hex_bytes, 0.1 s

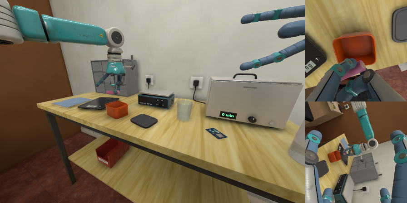R 180 -71 197, -93 7 36, 30 -40 86, 126, tips 0 -73 123, 72 0 123, 0 72 123, -72 0 123. L -171 98 484, -6 99 9, 100 7 -7, 62, tips 0 -23 85, 8 0 127, 0 -98 106, -19 0 129. Camera 232, 0 31 95, 100 0 0

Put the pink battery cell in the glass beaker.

8008008008008008000008008008008008008008008008008008008007FC8CC77E74285176982B800800800800800800800800800800800800
